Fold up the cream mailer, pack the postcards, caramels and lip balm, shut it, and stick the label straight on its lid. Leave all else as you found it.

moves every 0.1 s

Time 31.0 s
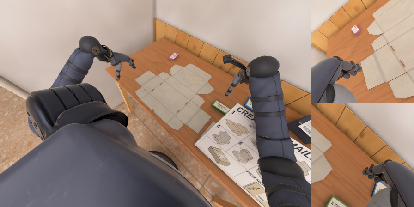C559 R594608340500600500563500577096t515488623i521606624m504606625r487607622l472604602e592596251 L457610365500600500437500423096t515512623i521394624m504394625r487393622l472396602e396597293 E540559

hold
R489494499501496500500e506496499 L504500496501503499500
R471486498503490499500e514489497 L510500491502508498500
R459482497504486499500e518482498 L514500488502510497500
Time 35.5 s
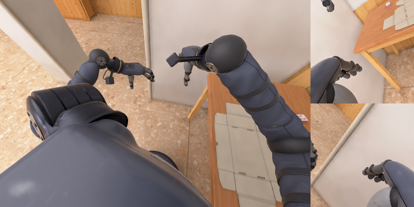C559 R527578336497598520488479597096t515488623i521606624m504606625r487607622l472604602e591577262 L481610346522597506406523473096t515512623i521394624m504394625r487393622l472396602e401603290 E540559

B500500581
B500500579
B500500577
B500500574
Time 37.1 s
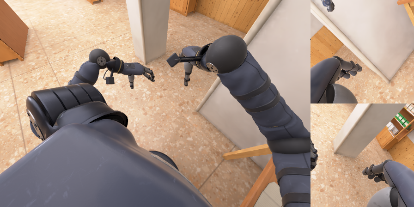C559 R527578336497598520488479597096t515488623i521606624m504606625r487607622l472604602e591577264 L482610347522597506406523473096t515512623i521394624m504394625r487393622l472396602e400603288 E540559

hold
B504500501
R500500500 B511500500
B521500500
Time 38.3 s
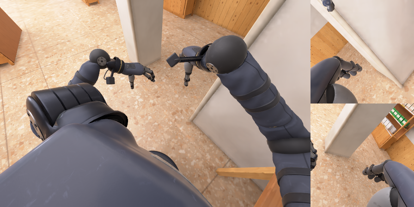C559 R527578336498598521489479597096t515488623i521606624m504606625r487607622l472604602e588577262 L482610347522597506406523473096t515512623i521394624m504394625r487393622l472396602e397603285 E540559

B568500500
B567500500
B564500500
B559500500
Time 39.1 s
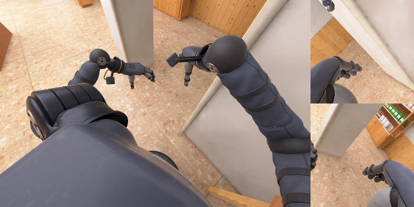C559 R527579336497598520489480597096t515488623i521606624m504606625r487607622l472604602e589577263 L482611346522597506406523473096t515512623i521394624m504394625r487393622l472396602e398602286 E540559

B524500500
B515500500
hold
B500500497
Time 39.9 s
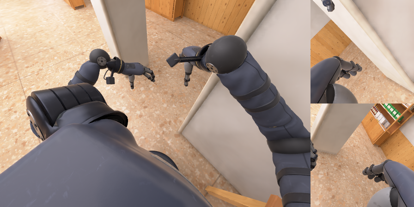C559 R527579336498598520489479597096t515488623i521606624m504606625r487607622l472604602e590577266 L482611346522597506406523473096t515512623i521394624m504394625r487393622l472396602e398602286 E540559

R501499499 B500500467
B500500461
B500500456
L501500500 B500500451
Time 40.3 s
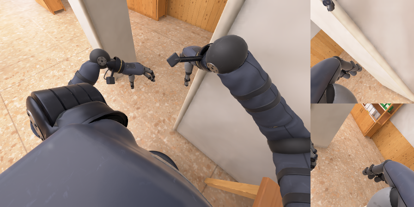C559 R527578336498598521489479597096t515488623i521606624m504606625r487607622l472604602e590577267 L482610347522597506406523473096t515512623i521394624m504394625r487393622l472396602e398602286 E540559

B500500446
R501500500 B500500441
B500500437
R501500499 L501500499 B500500434
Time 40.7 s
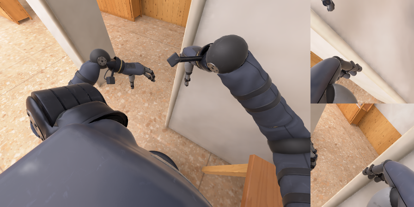C559 R527578336498598520489479597096t515488623i521606624m504606625r487607622l472604602e589577267 L482610347522597506406523473096t515512623i521394624m504394625r487393622l472396602e398602285 E540559

B500500430
L501499500500501500500 B500500426
B500500424
B500500422
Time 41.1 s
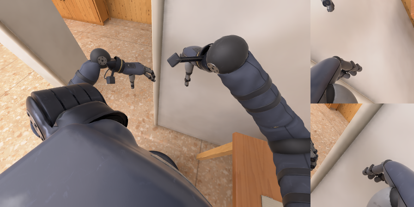C559 R527578336498598520489479597096t515488623i521606624m504606625r487607622l472604602e591577265 L482610347522597506406523474096t515512623i521394624m504394625r487393622l472396602e399602288 E540559

L500500499 B500500419
B500500417
B500500417
B500500416
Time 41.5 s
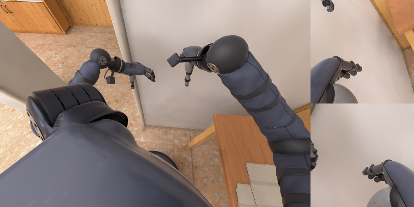C559 R527578336497598520489479597096t515488623i521606624m504606625r487607622l472604602e589577268 L482610347522597506406523474096t515512623i521394624m504394625r487393622l472396602e397602285 E540559

B500500416
B500500416
B500500417
B500500418
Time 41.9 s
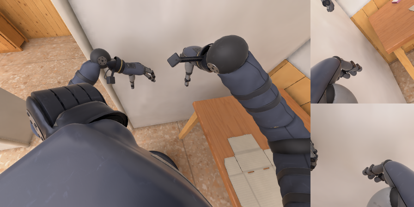C559 R527578336497598520489479597096t515488623i521606624m504606625r487607622l472604602e589577268 L482610347522597506406523474096t515512623i521394624m504394625r487393622l472396602e397602285 E540559

B500500419
B500500421
B500500424
B500500427
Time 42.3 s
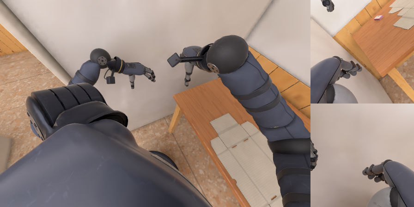C559 R527578336497598520489479597096t515488623i521606624m504606625r487607622l472604602e589577267 L482610347522597506406523474096t515512623i521394624m504394625r487393622l472396602e397602286 E540559

B500500430
B500500434
B500500438
B500500442
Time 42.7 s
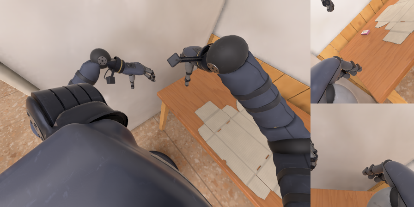C559 R527578336497598520489479597096t515488623i521606624m504606625r487607622l472604602e590577267 L482610347522597506406523474096t515512623i521394624m504394625r487393622l472396602e398602286 E540559

L499500500 B500500447
B500500452
B500500457
R499500500 B500500462
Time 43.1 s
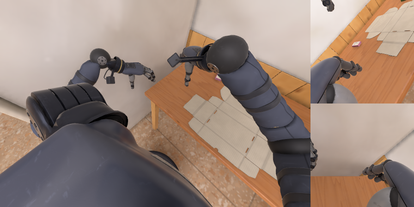C559 R527578336497598521489479597096t515488623i521606624m504606625r487607622l472604602e591577265 L482610347522597506406523474096t515512623i521394624m504394625r487393622l472396602e399602288 E540559

B500500468
B500500474
B500500479
L499500500 B500500485
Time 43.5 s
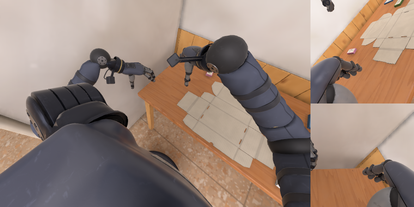C559 R527578336497598520489479597096t515488623i521606624m504606625r487607622l472604602e590577265 L482610347522597506406523474096t515512623i521394624m504394625r487393622l472396602e399602288 E540559

R499500500 L499500499500499500500 B500500492
L499500499
hold
hold
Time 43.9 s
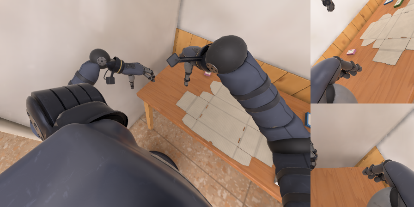C559 R527578336498598520489479597096t515488623i521606624m504606625r487607622l472604602e591577265 L482610346522597506406523473096t515512623i521394624m504394625r487393622l472396602e399602288 E540559

hold
hold
R500503500e500503500 L500503500e500503500
R500510500e500511500 L500510500e500511500
R500519500e500519500 L500518500e500518500
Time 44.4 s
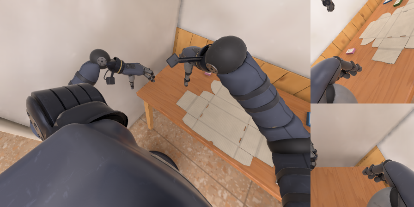C559 R527579336498598520489479597096t515488623i521606624m504606625r487607622l472604602e590576265 L482611347522597506406523473096t515512623i521394624m504394625r487393622l472396602e399601288 E540559

R500523500e500522499 L500523500e500522499
R500524500e501523499 L500524500e500522498
R500521500e500521500 L500521500e500521500
R500515499e500517501 L500515500e500518503
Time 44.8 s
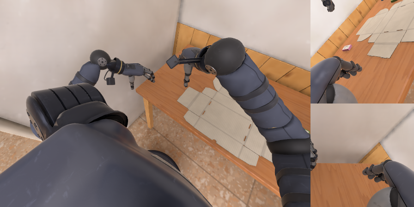C559 R527579336498598520489479597096t515488623i521606624m504606625r487607622l472604602e590576265 L482611347522597506406523473096t515512623i521394624m504394625r487393622l472396602e399602287 E540559

Le500510502
L500501499
R501500500 L501500499
hold
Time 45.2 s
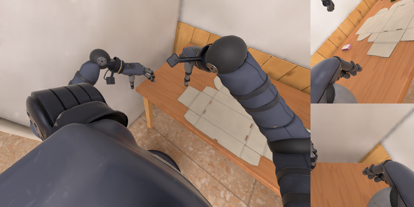C559 R527579336498598521489479597096t515488623i521606624m504606625r487607622l472604602e591577265 L482611347522597506406523473096t515512623i521394624m504394625r487393622l472396602e399603288 E540559

hold
R500500500 E498500
E482497
E454492
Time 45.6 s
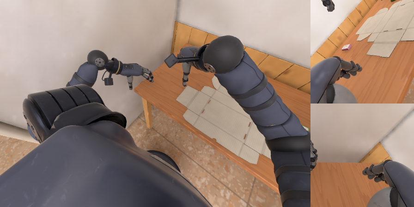C559 R523579337497598520485479597096t515488623i521606624m504606625r487607622l472604602e589577268 L477611346522597507408523469096t515512623i521394624m504394625r487393622l472396602e397603284 E538559

E420486
E392481
E377478
E378478
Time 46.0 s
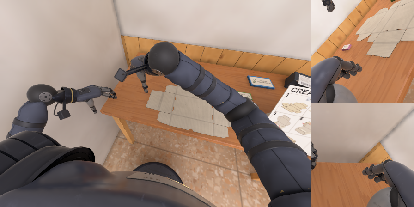C554 R475580335488598517444479580096t515488623i521606624m504606625r487607622l472604602e564578303 L430612323516597516431523432096t515512623i521394624m504394625r487393622l472396602e385604232 E512554

E396481
E427487
hold
hold
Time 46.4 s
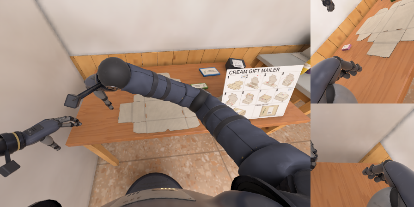C551 R444581322483598512422479559096t515488623i521606624m504606625r487607622l472604602e539579318 L405613296511597520455523414096t515512623i521394624m504394625r487393622l472396602e391605196 E494551

hold
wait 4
Rm500499500
Ri498500500m500485500r500492501l500499501
Ri496500500m500453485r500462496l502480507
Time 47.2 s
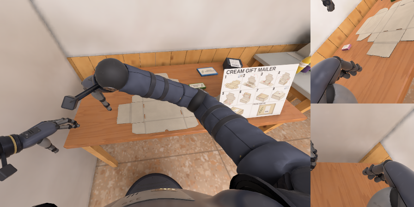C551 R443581321483598512421479558096t515488623i521606624m504605625r487607622l472604602e538579319 L405613295510597520456523413096t515512623i521394624m504394625r487393622l472396602e391605195 E493551

Ri495500500m501445465r502437471l505448498
Rm502458453r502446450l507437471
Ri498500500m502482464r502473451l505458452
Rr501495473l502487461
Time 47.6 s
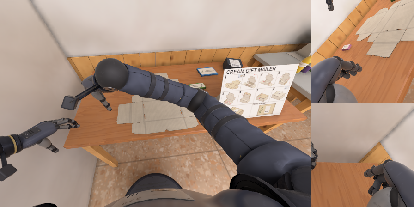C551 R443581321483598512421479558072t515488623i516604624m506545580r490540576l479538578e538579319 L405613295510597520456523413096t515512623i521394624m504394625r487393622l472396602e391605195 E493551

Rl500501482
Rr500501497l500501496
Rr500500498l501500498 Lm500501500
Rr500500499 Li498500500m500515500r500508501l500501501
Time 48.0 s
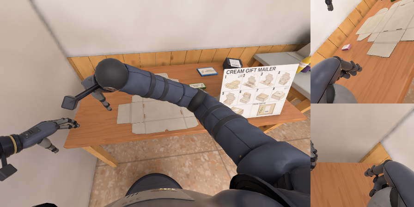C551 R443581321483598512421479558072t515488623i516605624m506543575r490540566l479539560e538579319 L405613295510597520456523413096t515512623i521394624m504395625r487393622l472396602e391605195 E493551

Li496500500m500547485r500538496l502520507
Li495500500m501555465r502563471l505552498
Lm502542453r502554450l507563471
Li498500500m502518464r502527451l505542452
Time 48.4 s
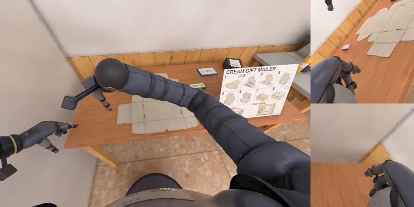C551 R443581321483598512421479558072t515488623i516606624m506543575r490540566l479539560e538579319 L405613295510597520456523413073t515512623i516396624m505454585r489459584l478458589e391605195 E493551

Lr501505473l502514464
Ll500499482
Lr501500498l500499496
R509504506500501499500t500508501i500492501 L505501506t500492501i500508501r500500498l501499496
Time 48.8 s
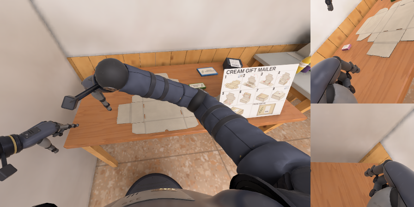C551 R444581321484598512421479558071t515488623i516605624m506543575r490540566l479539560e539579319 L405613296511597520456523413072t515512623i516395624m506457575r490460567l478461561e391605195 E493551

R524512517501503498500t500512501i500489501 L513504517499501501500t500488501i500511501
R536517526501504498500t500512501i500488501 L520505525498502501500t500487501i500512501
R540518528501504497500t500510498i499487492 L523506528498502501500t500489497i499513491
R539518527501504497500t500511491i500486486 L522506528499501501500t500489491i500514486
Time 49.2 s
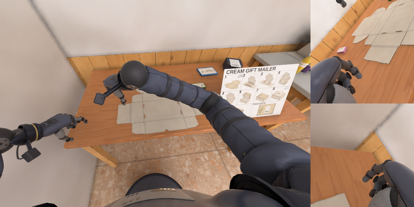C551 R459589332488598515424481562046t515503623i515586621m506543575r490540566l479539560e552583319 L413616306509598517453519414046t515496623i515414621m506457575r490460566l479461559e385604204 E493551

R538518526501505497500t501513483i501488483 L520506526499501501500t501487483i501512484
R538518526501505497500t500510485i500497492 L521506526499501501500i500503492
R538518527501504496500t499504492i500498496 L522506527499501501500i500502496
R538519527501504496500t499502500i500498500m500500499 L522506528498502501500t499498500i500502500m500500499
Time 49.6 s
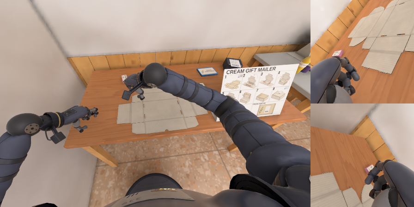C551 R476597345494598517428484567031t515515608i516579609m506543575r490540566l479539560e568587316 L422619318508599514451516414031t516485607i516422609m506457575r490460566l479461559e381605220 E493551

R538519527501505497500t500506500i501492497m500500497r500501498l500500498 L522506528t499493500i501508497m500500497r500499498l500500498
R539518527502505497500t500502499i500499500m500500499r500501500l500500499e533501490 L522505527499501501500t499497499i500502499m500500499r500499500l500501500
R539518526502504497500t501507497i501495498m500500498r500501498l500500498e532500489 L522505526499502501500t501493497i501505497m500500498r500499498l500500498
R539518526501504497500t500497498i499504500m500500502r500500501l500500501e528500489 L521506527499502501500t500504499i499496500m500500502r500500501l500500501
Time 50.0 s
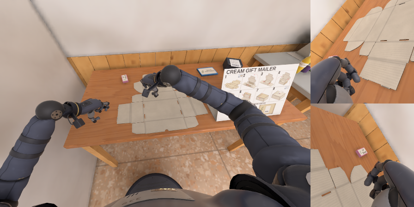C551 R493605357500598520432486572023t516520607i517573607m506543572r490541565l479539558e582587312 L432621330507599511448513415022t516479607i517427606m506457572r490459564l479461558e385608237 E493551

R538518527501505497500e525500489 L521506527499501501500
R538518527501505497500t500496500 L521506527499501501500i499495501
R538518527502504497500i500502500 L522506527499502501500t500502500r500500501
R538518527502504497500 L522506526498502501500
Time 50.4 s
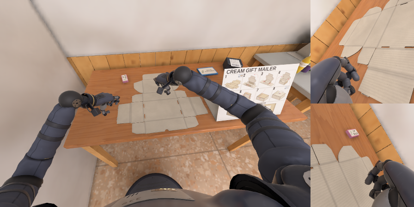C551 R510613369506598521436487576029t516516607i516578607m506543575r490540566l479539559e592587307 L441624342505599508446510416030t516484607i516422607m506457575r490460566l478461559e392611252 E493551

R537518527501504497500 L521506526498501501500
R537518527501504497500 L521506527499501501500
R538518527502505497500 L521506527499501501500
R538518526502505497500 L521505527499502501500
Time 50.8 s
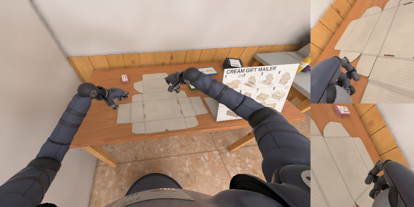C551 R527621381512597522441489580029t516516607i516578607m506543575r490540566l479539559e598587303 L450627354504600505444507417030t516484607i516422607m506457575r490460566l478461559e401611265 E493551

R538518526502504497500 L521505526499502501500
R538518527502504497500 L521506526499501502500
R538518527501505497500e504496499 L521507527499501502500
R535521523501504497500 L521506527499502501500
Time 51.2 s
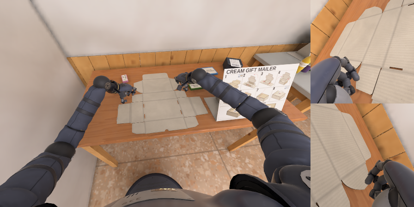C551 R542628392517596523445490583029t516516607i516578607m506543575r490540566l479539559e601586302 L458629365502600503442503418030t516484607i516422607m506457575r490460566l478461559e411609277 E493551

R532524518501503498500 L521506527499501501500
R526528512501502499500 L520507525499501501500
R519529506 L517508521
R511526501 L513510517500501501500
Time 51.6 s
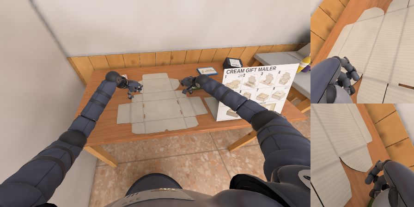C551 R554641398519595523448490585029t516516607i516578607m506543575r490540566l479539559e601588300 L467633377500600500441501420030t516484607i516422607m506457575r490460566l478461559e420604287 E493551

R504519500 L510512513
R500514500 L507513509500500500500
R499512500 L503516504
R500510500 L501513501
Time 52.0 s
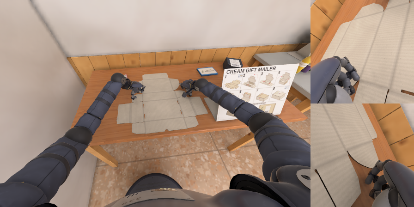C551 R555647399519595524448489585029t515517607i516578607m506543575r490540566l479539559e600591300 L470640380500600500440500420030t516484607i516422607m506457575r490460566l478461559e425603290 E493551

hold
hold
R501507500t502498501
hold
L500501501
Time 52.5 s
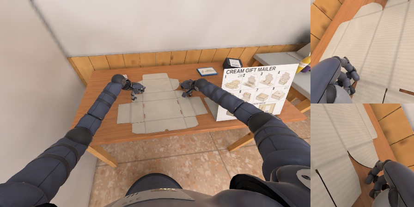C551 R555647399520595524448490585029t515517607i516578607m506543575r490540566l479539559e600591300 L470640380500600500440500420030t516484607i516422607m506457575r490460566l478461559e426604290 E493551

Rt502498501
L501502502
hold
Rt503498500
hold
R502507499 L501500501
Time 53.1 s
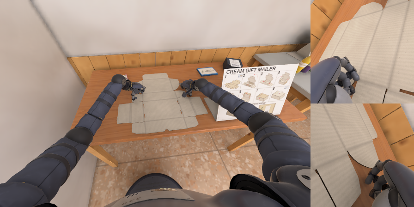C551 R555647399520595524448490585029t515517607i516578607m506543575r490540566l479539559e599591300 L470641381500600500440500420030t516484607i516422607m506457575r490460566l478461559e426604290 E493551

R501507499t503497501
R498504499 L500500502
R496502499 L501499502
R494502499 L502499501500501500500
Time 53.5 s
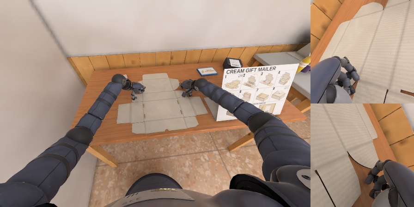C551 R554646398520595523448490585030t515515607i516578607m506543575r490540566l479539559e599591300 L470640381500600500440500420030t516484607i516422607m506457575r490460566l478461559e426603290 E493551

R491502498 L500500500
R488502497499497502500
R486503497498494504500
R482503497497492505500t503500500
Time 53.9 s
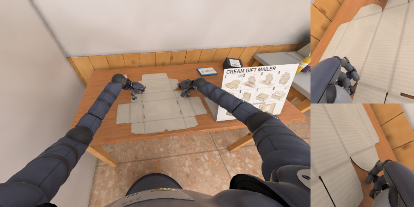C551 R550646398516596523444490582032t516514607i516578607m506543575r490540566l479539559e598591301 L470640381500600500440500420030t516484607i516422607m506457575r490460566l478461559e426603290 E493551

R478503496495490506500
R477503495495488507500
R476502495495488507500t503501499
R476502495494488507500t502501499
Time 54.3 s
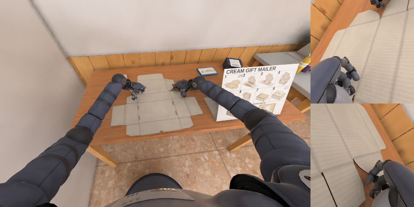C551 R542646396506598518434490574031t516515607i516578607m506543575r490540566l479539559e595590303 L470640381500600500440500420030t516484607i516422607m506457575r490460566l478461559e426603290 E493551

R477502495494489507500
R480502495495490506500 L500502500
R483501496496492504500 L500504500
R486501497496494503500t501499500 L500506500
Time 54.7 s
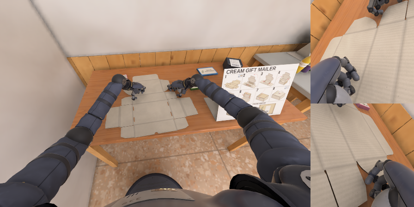C551 R531647394494599509423490563029t517516607i516578607m506543575r490540566l479539559e590590306 L470641381500600500440500420030t516484607i516422607m506457575r490460566l478461559e426603290 E493551

R491501498497496503500t500499500 L500508501
R494501499499497502500 L500509501
L500509500
R498502499 L500509500
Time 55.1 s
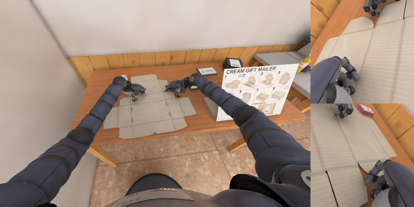C551 R529647393492599507421489560030t517516607i516578607m506543575r490540566l479539559e588591307 L470645381500600500440500420030t516484607i516422607m506457575r490460566l478461559e427604289 E493551

R499502499t500499500 L500510500
L500509500
L500510500
hold
